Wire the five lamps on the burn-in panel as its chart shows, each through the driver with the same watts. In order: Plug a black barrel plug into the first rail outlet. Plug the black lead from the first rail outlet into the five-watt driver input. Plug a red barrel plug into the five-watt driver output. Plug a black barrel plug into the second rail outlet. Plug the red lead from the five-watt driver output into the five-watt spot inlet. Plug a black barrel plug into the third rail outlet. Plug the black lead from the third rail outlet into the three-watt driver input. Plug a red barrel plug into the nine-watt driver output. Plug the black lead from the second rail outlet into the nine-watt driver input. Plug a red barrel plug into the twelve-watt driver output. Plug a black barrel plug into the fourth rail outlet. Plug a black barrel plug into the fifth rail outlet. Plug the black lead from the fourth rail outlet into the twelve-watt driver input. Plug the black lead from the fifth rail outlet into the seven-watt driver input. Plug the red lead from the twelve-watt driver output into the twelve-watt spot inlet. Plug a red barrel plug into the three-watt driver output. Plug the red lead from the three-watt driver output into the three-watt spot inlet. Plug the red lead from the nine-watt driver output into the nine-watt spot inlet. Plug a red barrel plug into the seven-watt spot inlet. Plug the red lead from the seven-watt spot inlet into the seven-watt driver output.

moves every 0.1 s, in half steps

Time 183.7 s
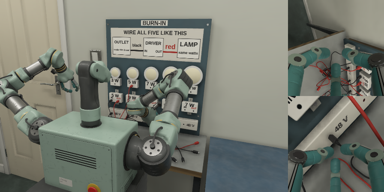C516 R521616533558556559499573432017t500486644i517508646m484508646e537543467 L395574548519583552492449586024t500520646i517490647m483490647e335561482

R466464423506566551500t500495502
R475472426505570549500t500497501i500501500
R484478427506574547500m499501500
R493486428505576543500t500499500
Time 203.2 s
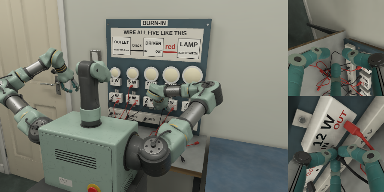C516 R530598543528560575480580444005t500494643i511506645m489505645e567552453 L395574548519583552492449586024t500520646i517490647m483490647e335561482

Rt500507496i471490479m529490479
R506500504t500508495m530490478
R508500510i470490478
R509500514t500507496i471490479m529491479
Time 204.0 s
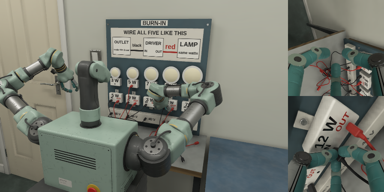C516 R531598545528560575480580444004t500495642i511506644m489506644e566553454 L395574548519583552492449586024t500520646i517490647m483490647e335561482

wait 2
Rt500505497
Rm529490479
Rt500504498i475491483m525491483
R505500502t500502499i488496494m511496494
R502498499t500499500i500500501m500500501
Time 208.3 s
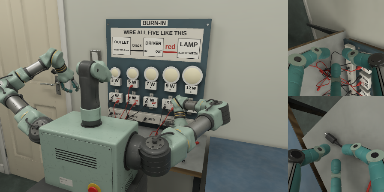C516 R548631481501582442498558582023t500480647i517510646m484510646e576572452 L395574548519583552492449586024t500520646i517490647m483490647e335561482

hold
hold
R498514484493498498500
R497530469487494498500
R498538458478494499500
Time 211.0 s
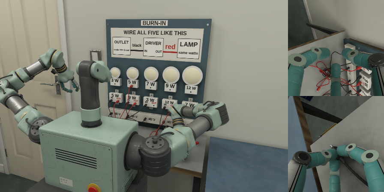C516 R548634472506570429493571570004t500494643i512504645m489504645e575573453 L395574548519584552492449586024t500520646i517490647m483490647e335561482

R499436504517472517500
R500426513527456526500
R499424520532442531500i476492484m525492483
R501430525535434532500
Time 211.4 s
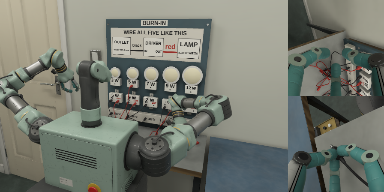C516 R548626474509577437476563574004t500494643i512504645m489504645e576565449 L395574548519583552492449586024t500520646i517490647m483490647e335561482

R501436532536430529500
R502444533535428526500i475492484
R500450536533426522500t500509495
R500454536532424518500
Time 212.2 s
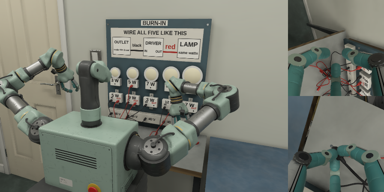C516 R548610488522596485411526538004t500495643i511504645m489504645e578553440 L395574548519583552492449586024t500520646i517490647m483490647e335561482

R504468539528420496500
R504470539529420492500
R504472539528422488500t500508495i474492483
R505474543528422483500
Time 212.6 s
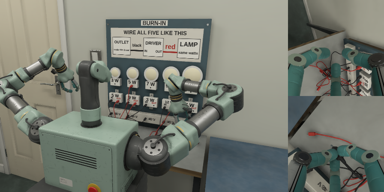C516 R549606495526596511403526501004t500495643i511504645m489504645e580551436 L395574548519583552492449586024t500520646i517490647m483490647e335561482

R508476544527422480500m526492482
R508478546526424473500
R510480545525424470500m527492482
R511480547526426465500
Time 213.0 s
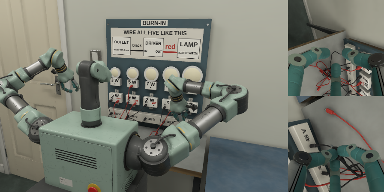C516 R550602503528589535415540466004t500495642i511504645m489504645e582551432 L395574548519583552492449586024t500520646i517490647m483490647e335561482

R512482551524428461500t500507496
R516484556525432459500
R518488562526434454500
R521492565523440453500
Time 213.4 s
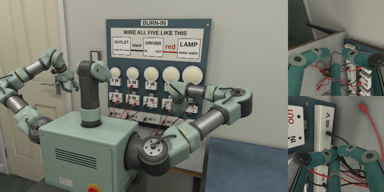C516 R552600512528579555439559447004t500495643i511504645m489504645e585553429 L395574548519583552492449586024t500520646i517490647m483490647e335561482

R523494568522446456500
R524494566519458463500i473493482
R524496561514470474500
R520496548508482482500m527493482e497510514
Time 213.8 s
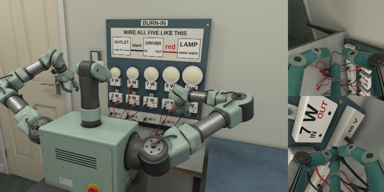C516 R556599524527564572474577442004t500495643i511505645m489504645e586557429 L395574548519583552492449586024t500520646i517490647m483490647e335561482

Ri474493483
hold
R503498501502500499500t500506497
hold
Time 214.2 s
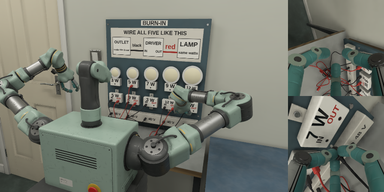C516 R557599528527562574479579442004t500495643i511505645m489504645e586557430 L395574548519583552492449586024t500520646i517490647m483490647e335561482

hold
hold
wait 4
R501496504t500505497
R504494511
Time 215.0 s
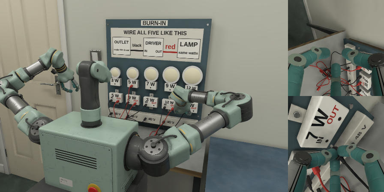C516 R557599528527561574479579442004t500494643i511505645m489504645e586558430 L395574548519583552492449586024t500520646i517490647m483490647e335561482

R505494515i473493483
R506496517
R506496517m528494482
R505496515
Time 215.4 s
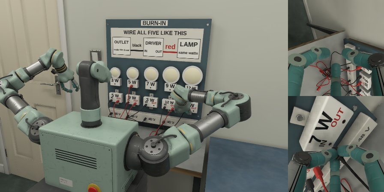C516 R558598531527562574479579442004t500494643i511505645m489504645e585558432 L395574548519583552492449586024t500520646i517490647m483490647e335561482

hold
R504498505
Rt500504498
Ri473493483
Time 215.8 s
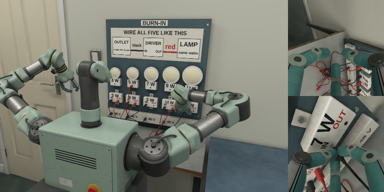C516 R559598532527562574479579442004t500495642i511505645m489505645e585558432 L395574548519583552492449586024t500520646i517490647m483490647e335561482

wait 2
R504498505t500506497i470491478m531491477
R504498511i469491478
R505500515i470491479m531491478
R506500517
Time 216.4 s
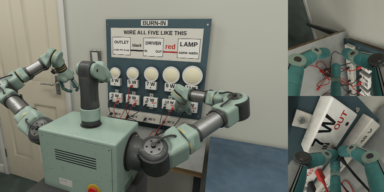C516 R559598533527562574479579442003t500495642i511505645m489505645e585558433 L395574548519583552492449586024t500520646i517490647m483490647e335561482

R508500516m531492478
R509502518
hold
hold
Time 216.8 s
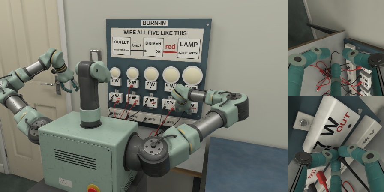C516 R559598534527562574479579442003t500496642i511506645m489506645e584559434 L395574548519583552492449586024t500520646i517490647m483490647e336561483

Rt500512492i474486481m526486481
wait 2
R503500503t500506496i486493492m514493492
R501498497t500500501i499500500m501500500
R501498496t500498500i501501500m499501500
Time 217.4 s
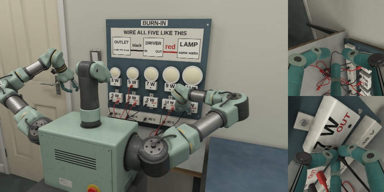C516 R559598534527562574479579442004t500496642i512506645m488505645e584559433 L395574548519583552492449586024t500520646i517490647m483490647e336561483

R499498492t500497500i502502500m498501500
R495492481t500495500i502502499m498502499
R490482467i502502500m497502500
R485468452501502502500
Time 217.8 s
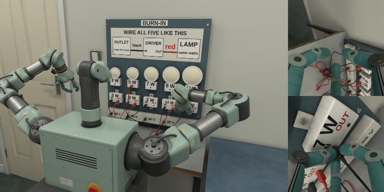C516 R559597533527562574479579442011t500492642i515508645m486507645e585558432 L395574549519584551492449586024t500520646i517490647m483490647e335561482

R480456439499504503500t500495502
R474450422497512503500t500493503i501501501m499501501e495452468
R470446405495520504500t500492503m499502501
R470460388493530505500t500494503i501501501
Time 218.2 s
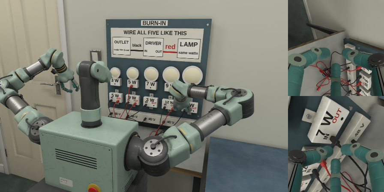C516 R556591524528562573476578443017t500486644i516508646m484508646e585552427 L395574548519583552492449586024t500520646i517490647m483490647e335561482

R477484379491536505500t500496502
R494530391491542505500m499501500
R511572413491546505500i500501500
R526608444491548505500t500499500
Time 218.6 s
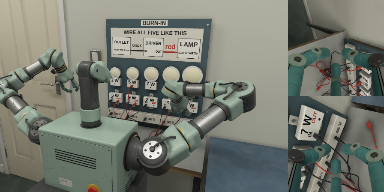C516 R553592504542566563461575446022t500481647i517509646m483510646e583546424 L395574548519583552492449586024t500520646i517490647m483490647e335561482

R535626468493548505500
R540632488494546502500e489544568
R543632501496542501500e487554571
R542622515497536499500
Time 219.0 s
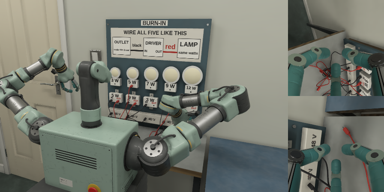C516 R558610501553569550448572454023t500480647i517510646m483510646e582552433 L395574548519584551492449586024t500520646i517490647m483490647e335561482

R539608524497530499500
R534588528499522498500
R527568526500516500500
R519542517
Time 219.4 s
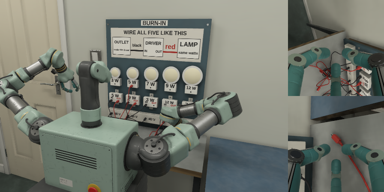C516 R565628505561569539442572463023t500480647i517510646m483510646e580561442 L395574548519583552492449586024t500520646i517490647m483490647e335561482

R510520509
hold
hold
hold
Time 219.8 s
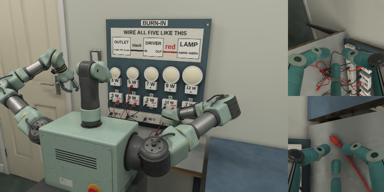C516 R566631506561569538441572464023t500480647i517510646m483510646e580563443 L395574548519583552492449586024t500520646i517490647m483490647e335561482

R501498497
R509506501
R521522510
R531532516
R539534520
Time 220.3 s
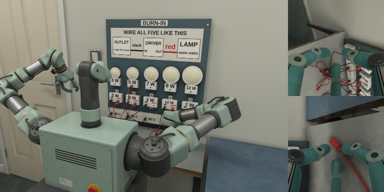C516 R568634508561569538441572464023t500480647i517510646m483510646e581565443 L395574548519583552492449586024t500520646i517490647m483490647e335561482

R538526518500498500500
R533516516
R523508511
R514502508500500500500
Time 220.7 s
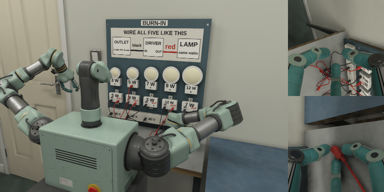C516 R574638511561569538441572463023t500480647i517510646m483510646e583569441 L395574548519583552492449586024t500520646i517490647m483490647e335561482

R508502504t500505500i496498500m503498500
hold
R504504499t500505500
Rt500504500i496498500m503498500
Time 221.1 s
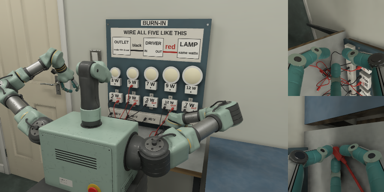C516 R575638511561569538441572463015t500485647i514508646m486508646e583569442 L395574548519583552492449586024t500520646i517490647m483490647e335561482

R501504497m503499500
Rt500502499i497499499m503500499
Rt500507496i491496494m510496495
Rt500512493i484492489m516493490
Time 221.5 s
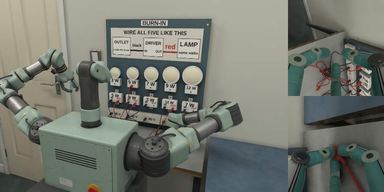C516 R575639511561569538441572463008t500491644i511505645m487505645e583570442 L395574548519583552492449586024t500520646i517490647m483490647e335561482

Rt500513492i481491487m519491488
Rt500512493i479490486m522491486
R501498497t500512493i478490486m522491486
Rm522491486
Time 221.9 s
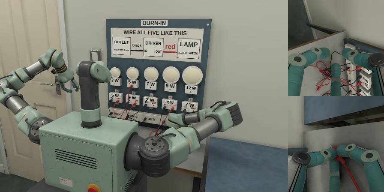C516 R575639511561569538441572464005t500493643i511503644m488504644e583570442 L395574548519583552492449586024t500520646i517490647m483490647e335561482

R501498497i478491485
R499490492
R497478486
R496468482
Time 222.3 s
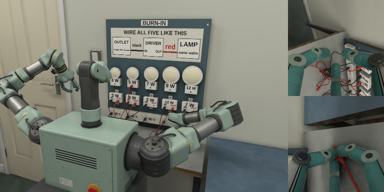C516 R575637510561569538441572463004t500494643i511503645m488504644e583569441 L395574548519584551492449586024t500520646i517490647m483490647e335561482

R492460479500498500500i477491485m523492486
R490450474500494500500i477492485m523492485
R488438466500490500500
R483416459502484499500t500510494
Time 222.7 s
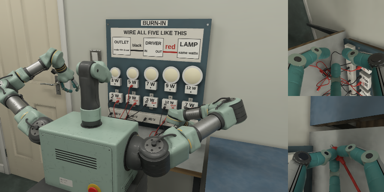C516 R573629507560569540442572461004t500494643i511504645m488504644e584565437 L395574548519583552492449586024t500520646i517490647m483490647e335561482

R479398454502478499500e515442435
R473380456503472501500m524492485e514434422
R469370462503468501500e513438419
R464364473502464499500i476492484m524493485
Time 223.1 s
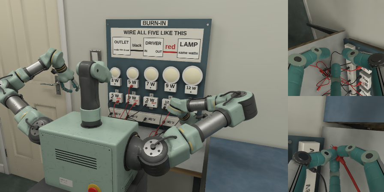C516 R568611501553569550449573454004t500494643i511504645m488504644e587555426 L395574548519583552492449586024t500520646i517490647m483490647e335561482

R462362484504460499500t500509495
R461362497505458496500
R461362510507458495500
R463366528507460495500
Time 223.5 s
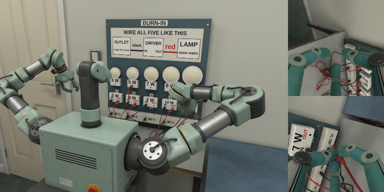C516 R562590501542566562462575446004t500494643i511504645m488504644e587548416 L395574548519583552492449586024t500520646i517490647m483490647e335561482

R472372546507462495500
R486390571507464495500e486478509
R502412589507468495500i476493484m525493484e486488526
R515442594507476495500e488498536
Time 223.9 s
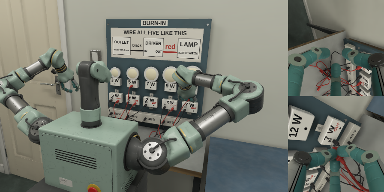C516 R559573512531564571474577442004t500494643i511504645m488504644e585544415 L395574548519583552492449586024t500520646i517490647m483490647e335561482

R523468587506482498500t500508495
R524484572506490498500i475493483
R521492556504494499500
R515496535
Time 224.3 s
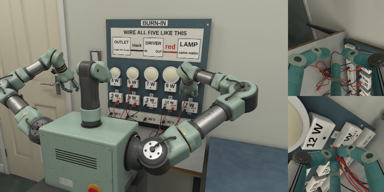C516 R563570524527562574478579442004t500494643i511504645m488504644e584545421 L395574548519584552492449586024t500520646i517490647m483490647e335561482

Rt500507496
hold
hold
Rm526493483
